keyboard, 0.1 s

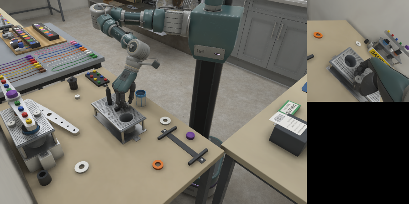R -111 569 744, 1 100 0, -62 1 -79, 17, tips 13 32 124, 23 61 124, 10 66 126, -10 43 55, -22 42 51. Base. Camera 1458, -1 60 80, 100 1 0

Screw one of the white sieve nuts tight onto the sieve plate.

> a1 e11 x15 thumb 1 0 0 index 1 1 1
